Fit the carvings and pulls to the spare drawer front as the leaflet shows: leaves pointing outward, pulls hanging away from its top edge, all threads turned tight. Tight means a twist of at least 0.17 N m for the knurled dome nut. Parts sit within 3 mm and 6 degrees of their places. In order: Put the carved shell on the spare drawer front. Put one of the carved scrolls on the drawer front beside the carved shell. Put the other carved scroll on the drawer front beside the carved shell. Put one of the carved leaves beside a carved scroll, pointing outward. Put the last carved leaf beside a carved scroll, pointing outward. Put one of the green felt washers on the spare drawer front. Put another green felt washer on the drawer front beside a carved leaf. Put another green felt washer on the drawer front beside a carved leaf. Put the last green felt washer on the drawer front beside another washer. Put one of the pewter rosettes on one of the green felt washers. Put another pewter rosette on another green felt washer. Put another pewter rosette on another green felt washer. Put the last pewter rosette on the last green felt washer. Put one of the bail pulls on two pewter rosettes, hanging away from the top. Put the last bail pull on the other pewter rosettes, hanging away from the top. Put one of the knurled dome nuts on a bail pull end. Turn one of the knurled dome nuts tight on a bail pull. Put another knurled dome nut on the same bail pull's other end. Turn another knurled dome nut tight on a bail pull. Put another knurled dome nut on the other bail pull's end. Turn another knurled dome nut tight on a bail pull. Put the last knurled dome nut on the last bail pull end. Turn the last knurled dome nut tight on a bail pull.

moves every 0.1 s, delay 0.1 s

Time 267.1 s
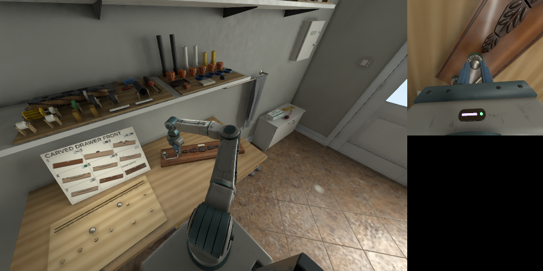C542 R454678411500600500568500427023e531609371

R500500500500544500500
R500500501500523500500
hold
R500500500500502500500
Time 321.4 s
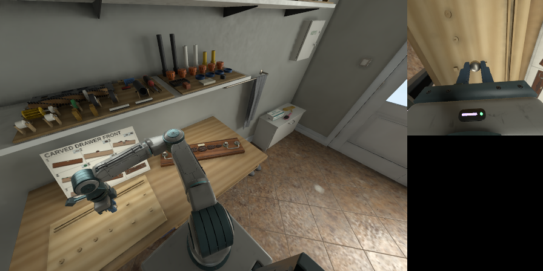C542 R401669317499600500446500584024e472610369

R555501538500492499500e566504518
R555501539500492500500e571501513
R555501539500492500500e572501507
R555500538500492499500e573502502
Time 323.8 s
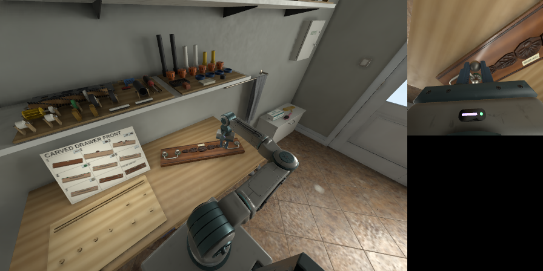C542 R541670414499600499404499529024e581616337

R544500533501494500500e492499511
R538501528501495500500e492500511
R532502524501495499500e490499513
R525504520
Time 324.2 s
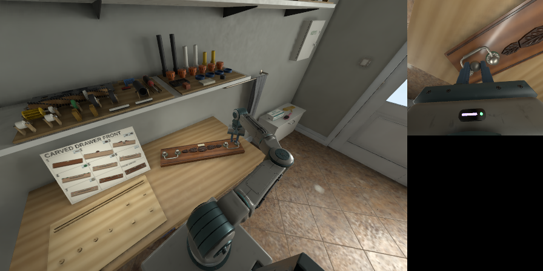C542 R558670426499600500402499521024e578616341

R519506516
R511507510500499500500
R505506505
R501504502
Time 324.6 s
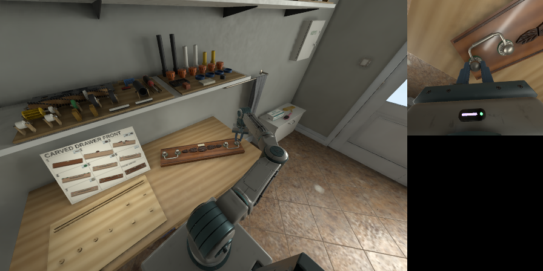C542 R564673430499600499402500520024e575616344

hold
hold
hold
R500501504
R500502507
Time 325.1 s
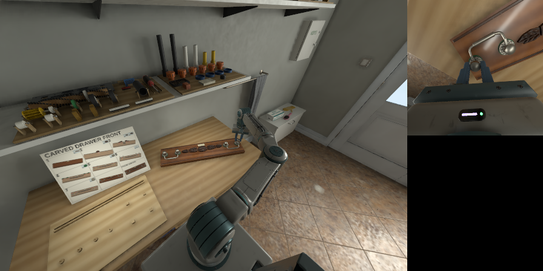C542 R564673431500600500402500520024e574617345

R500503507
R500504505501500499500
R500505503
R500505501
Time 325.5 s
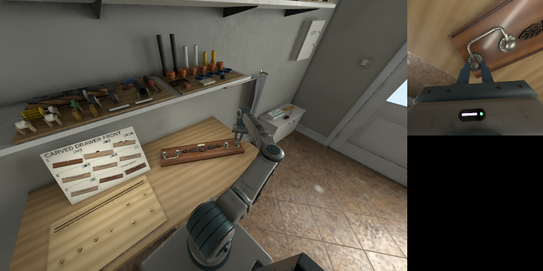C542 R565675433500600500402500520024e573617346

R500506500
R500506499
R500505500
R500503500
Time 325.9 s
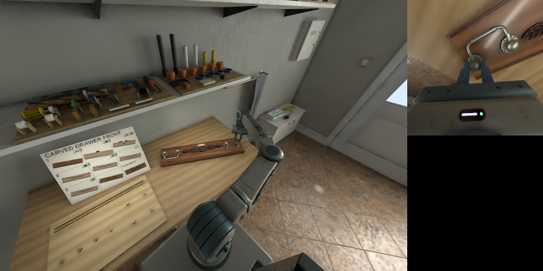C542 R565677434500600500402500520024e573618346

hold
R500501500500504500500e500505499
R500499500500522500500e499505502
R500499500500542500500
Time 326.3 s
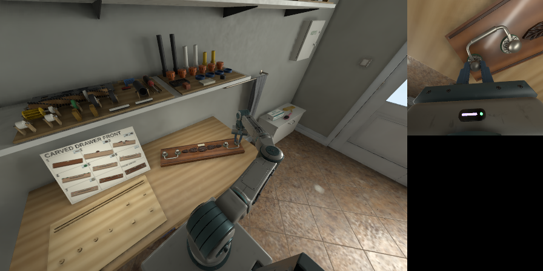C542 R565679433500600500402500522024e573619346

R500499500500553500500e500501500
R500499500500555500500
R500499500500554500500e500501500
R500499500500554500500
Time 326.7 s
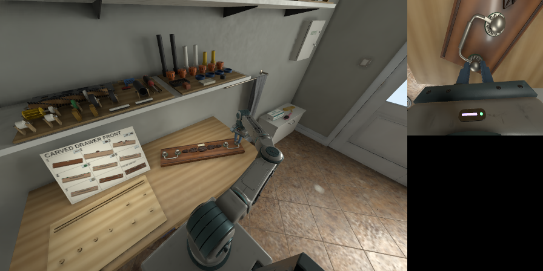C542 R564678433500600500448500585024e573620346

R500499500500555500500e499503502
R500499500499555500500
R500499500500554500500
R500499500500554500500e500502500
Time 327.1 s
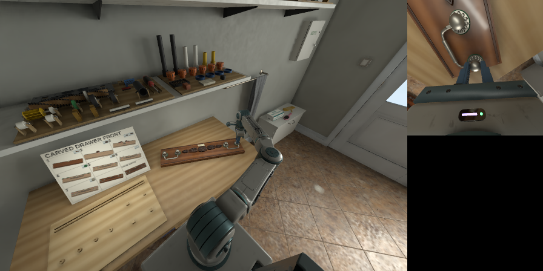C542 R564679434500600500525500597024e573620346

R500499499499555500500
R500499499499555500500e499501501
R500499499499554500500
R500499499500554500500e500504500
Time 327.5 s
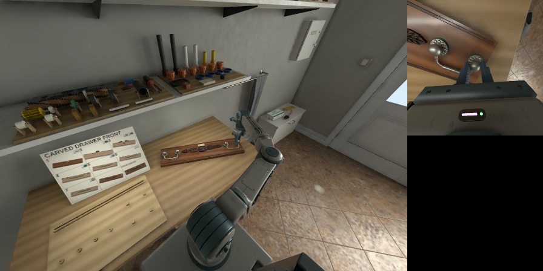C542 R565679434500600500587499549024e572621346

R500499499500555500500
R500499499499555501500e499502501
R500499499499555501500
R500499499500554500500e500503501
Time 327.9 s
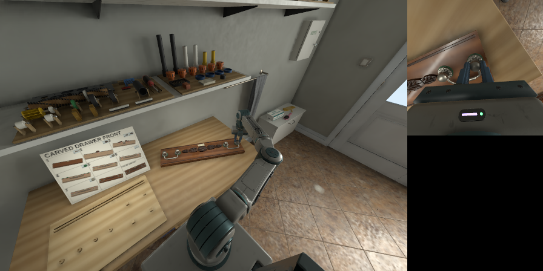C542 R565678434500600500596500470024e572621346

R500499499500554500500
R500499499500555500500e500504500
R499499499500555500500
R499499499500554500500e500501501
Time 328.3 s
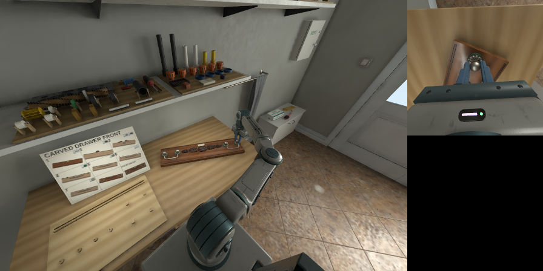C542 R565679434500600500545500411024e572623346

R499499499499554500500e499502500
R499499499499555500500
R499499500500555500500e499503501
R500499500500554500500
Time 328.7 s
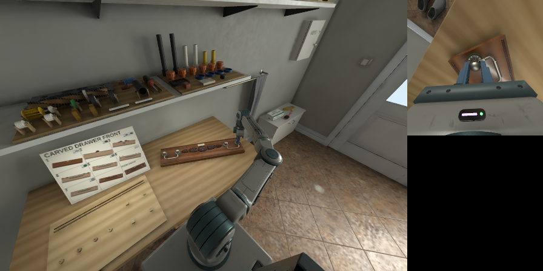C542 R565678434500600500476500403024e572623346

R500499500499554500500e498504500
R500499500500551500500
R500499500500532500500
R500499500500512501500
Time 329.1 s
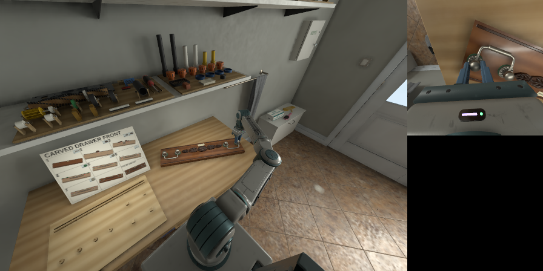C542 R565678433500600500411500454024e572624346

hold
hold
R500499500500500500510
R499499500500500500508
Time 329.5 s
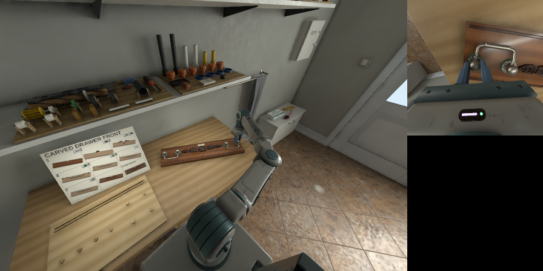C542 R565678433500600500409500458024e572624346

hold
hold
R500500500500496500500
R500500500500477500500e500501499
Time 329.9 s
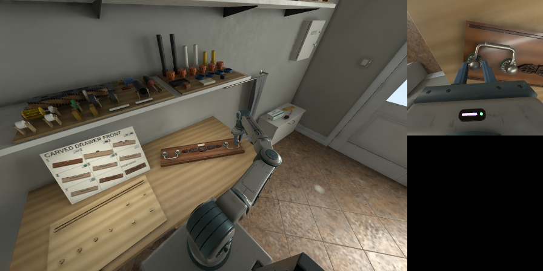C542 R564678434500600500410500457032e572624346

R500500500500457500500
R500500500500447501500e500499499
R501499500500444500500
R500500500500444500500e500498499
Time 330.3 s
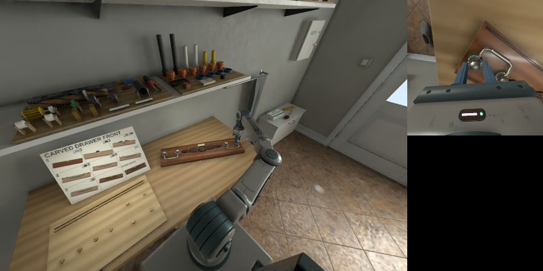C542 R565678434500600500452500412032e572623346

R500500500500444500500
R500500499500445501500e500500501
R500499500500445500500
R500500500500444500500e500499499
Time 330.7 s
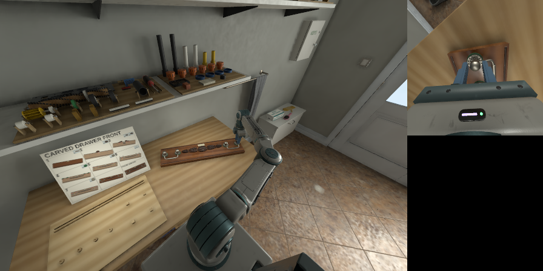C542 R565678434500600500531500405032e572622346

R500500500501444500500
R500501499500445500500e501499498
R500499500500445500500
R499499500500444501500e499499502
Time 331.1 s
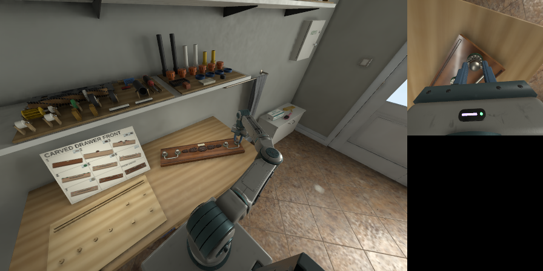C542 R565678433500600500591500459032e572621346

R500500500500444500500
R500500500501445500500e501499499
R500499500501445500500
R500500500500444500500e500498499
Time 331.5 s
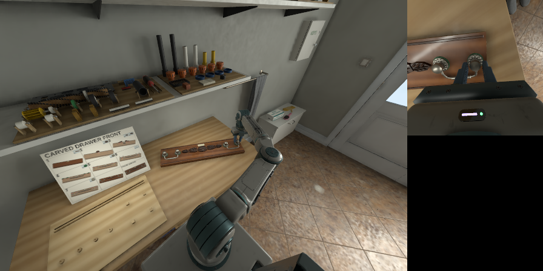C542 R564678434500600500592500538032e573621346

R500500500500444500500
R499500500500444500500e500500499
R500499500501445500500
R500500500500445500500e499501501
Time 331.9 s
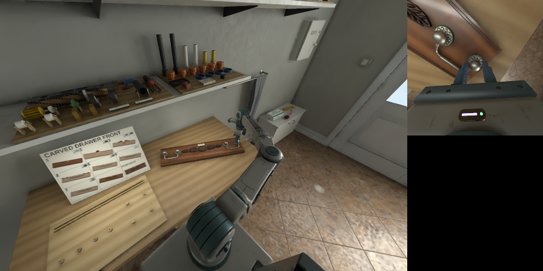C542 R564678434500600500534500594032e573619346

R501500500500444500500
R500501500500444500500e500499499
R500500500501445500500
R500499500501445500500e501501499
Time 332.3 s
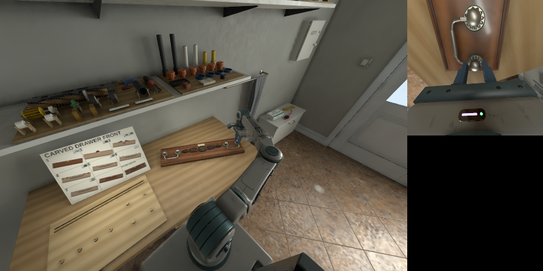C542 R565678434500600500454500589032e572619346

R500499500500444500500
R500500500500444500500e500500499
R500500500500448500500
R500500499500467500500
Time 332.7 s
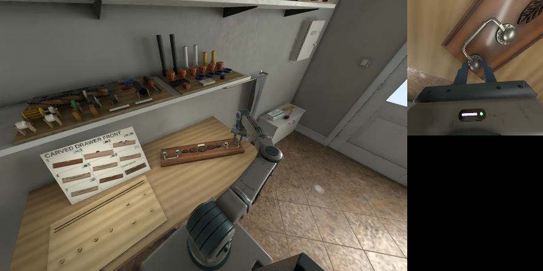C542 R565678434500600500407500537032e572619347

hold
hold
hold
R500500500500500501478
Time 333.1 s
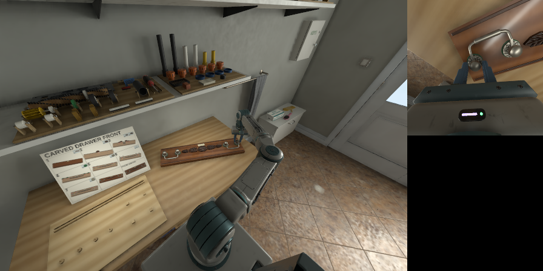C542 R565678433500600500400500509032e572618346

hold
hold
hold
R500500500500512500500e500502500
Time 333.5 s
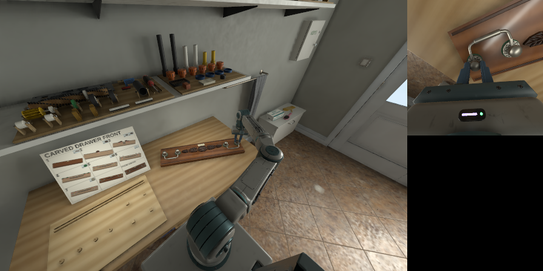C542 R565678434500600500400500508023e573619346

R500500500500534500500
R500500500500550500500e500503501
R500500500500555499500
R500499500500556500500e500503501
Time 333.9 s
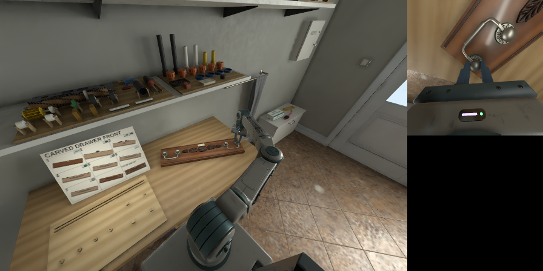C542 R565679433500600500418500558023e573620346

R501499500499556500500
R501499500499556500500e499501501
R501499500499556499500
R500499500499555499500e499500500
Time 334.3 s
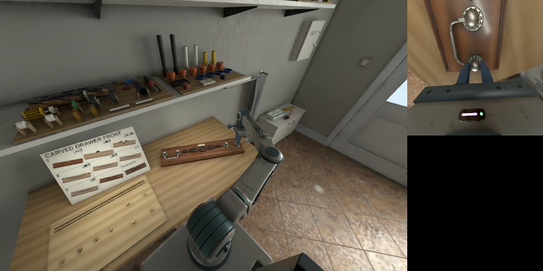C542 R565678434500600500497500600023e573620346

R500499499499555500500
R500499499500556500500e500504501
R500499499499556500500
R500499499499556500500e499502501
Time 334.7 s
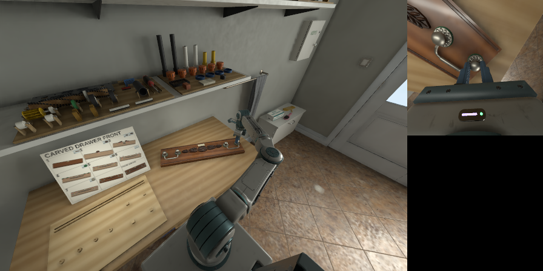C542 R564679434500600500571500570023e572621346

R500499499499556500500
R500499499499555500500e499502501
R500499499499555500500
R500499499500556500500e500503501
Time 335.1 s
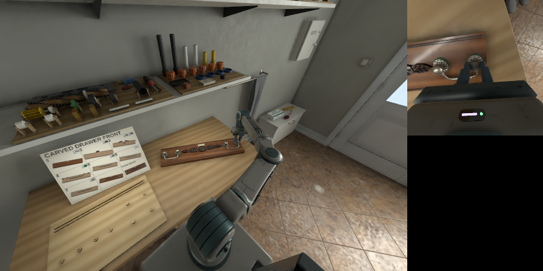C542 R565679434500600500600500496023e572622346

R500499499500556500500
R500499499499556500500e499502501
R500499499499556500500
R500499499500555500500e500503501
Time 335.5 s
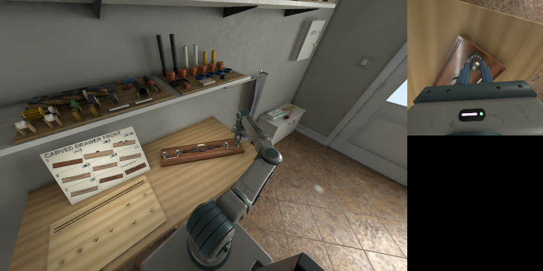C542 R565678434500600500572500431023e572622346

R500499499500555500500
R500499499499556500500e499501501
R500499499499556500500e499502501
R500499499499556500500
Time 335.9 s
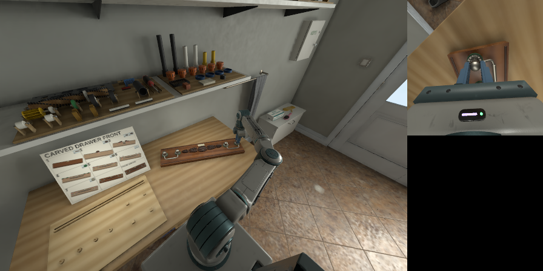C542 R565679434500600500498500400023e572623346

R500499499499556500500e499504500
R500499499499555500500
R500499500499555500500e498504501
R500499500500543500500
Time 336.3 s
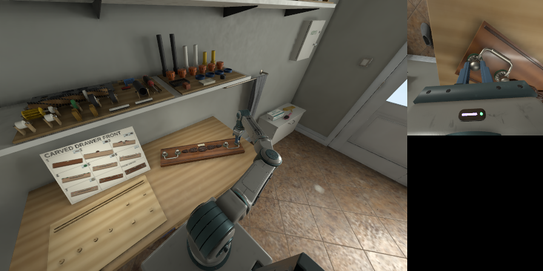C542 R565678434500600500419500441023e572624346

R500499500500522500500
hold
hold
hold
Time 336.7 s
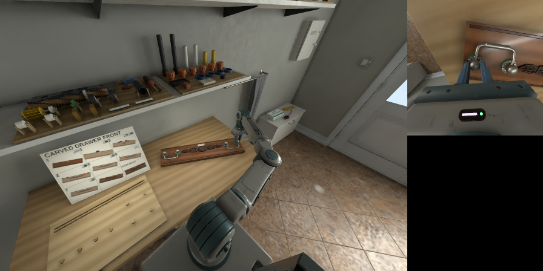C542 R565678434500600500409500458023e572625346

hold
R500499500500500500510
R500499500500500500509
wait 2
R500500500500488500500
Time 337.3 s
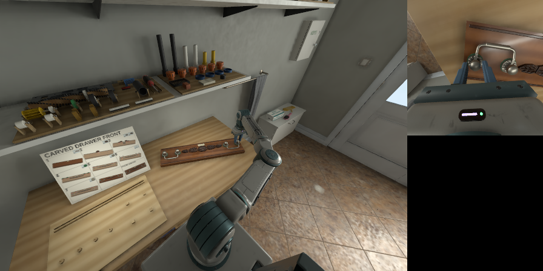C542 R565678434500600500409500458032e572624346

R500500499500466500500e500499501
R500500500500450500500
R500500500501445500500e501499500
R500500500501444500500
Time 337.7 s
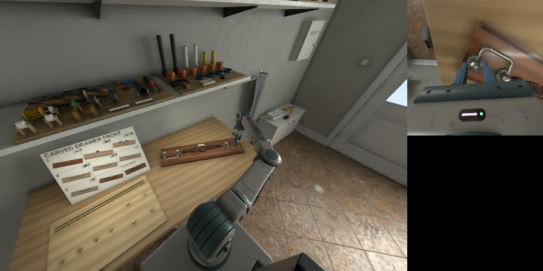C542 R565679434500600500443500418032e572624346

R500500499500444500500e500499501
R500499500500445500500
R499500500500445501500e500498500
R500499500500444500500
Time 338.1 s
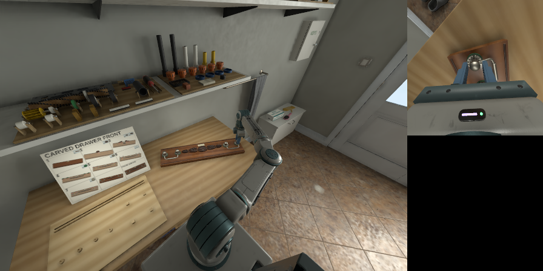C542 R565679434500600500522500402032e572623346

R500500500500444500500e500497499
R500500500500444500500e500498499
R500500500500445500500
R500499500500445500500e500499499
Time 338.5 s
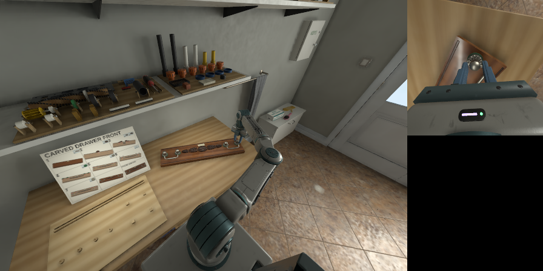C542 R565678434500600500581500441032e572622346

R500499500500444500500
R500501499500444500500e501500498
R500500500501445500500
R500500500500445500500e500499499
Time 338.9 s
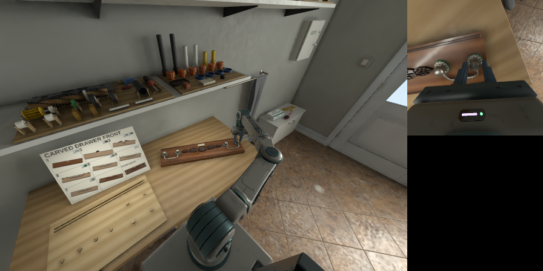C542 R565678433500600500596500529032e573620346

R500499500500444500500
R499500500500444500500e500501499
R500500500500445500500
R500500500500445500500e500500499
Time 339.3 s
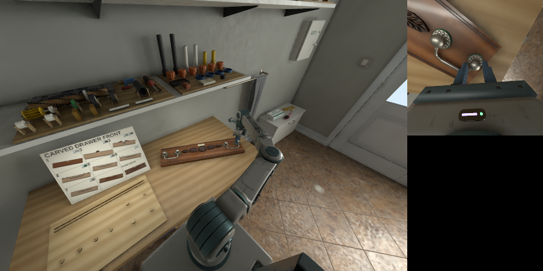C542 R565678434500600500544500590032e572620346

R500499500500444500500
R500500500500444501500e500500498
R500500500501444501500
R500501500501445500500e501499500
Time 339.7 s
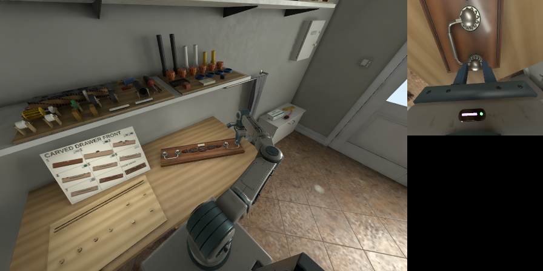C542 R565679434500600500464500593032e572620346

R500500500501445500500e500501501
R499499500500444500500
R500500500500444500500e500498499
R500500500500457500500
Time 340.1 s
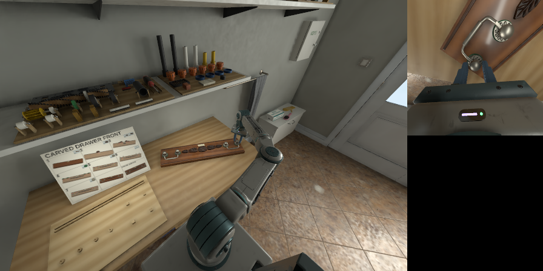C542 R565679434500600500407500537032e572619346

R500499500500479500500
hold
hold
R500500499500500500478
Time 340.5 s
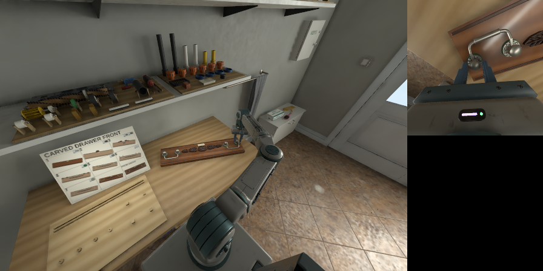C542 R565678434500600500400500508032e572618347

hold
R500500500
hold
R500500500500504500500
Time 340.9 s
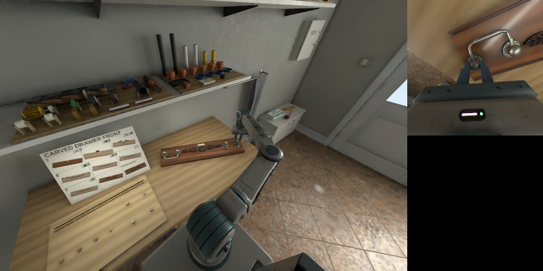C542 R565678434500600500400500508024e572618347

R500500500500523500500e500503500
R500500500500544500500
R500500500500554500500e501501498
R500500500500555500500e500504500
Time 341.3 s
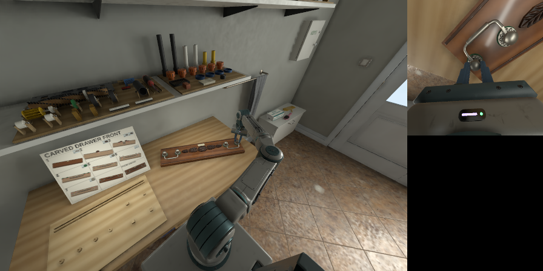C542 R565678434500600500419500558024e573618346

R500500500500555500500
R500500500500556500500e500501501
R500500500499556500500
R500500500499555500500e499503500
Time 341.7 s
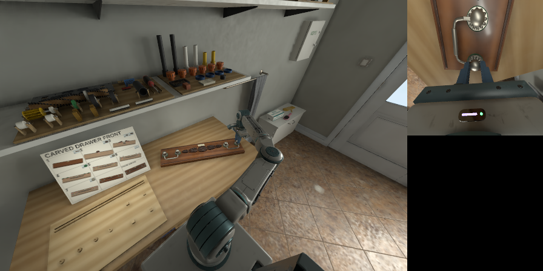C542 R565678434500600500487500599024e573620346

R501500499499555500500
R500500499499556500500e500501500
R500500499499556499500
R500500499499556499500e499503501
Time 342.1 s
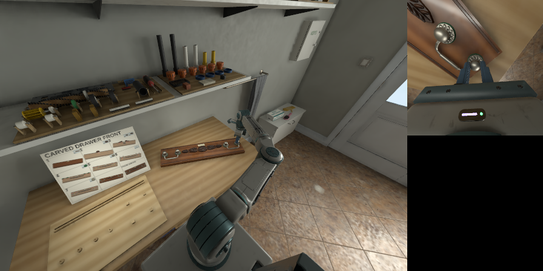C542 R565678434500600500564500577023e573620346

R500500499499556500500
R500500499500556500500e500501501
R500500499499555500500e499502501
R500500499499555500500
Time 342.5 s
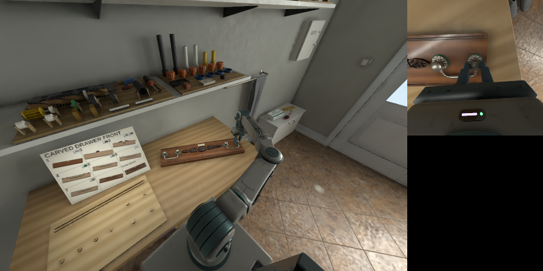C542 R565678434500600500600500506023e572621346

R500500499500556500500e500503501
R500500499500556500500
R500500499500556500500e500503501
R500500499500555500500
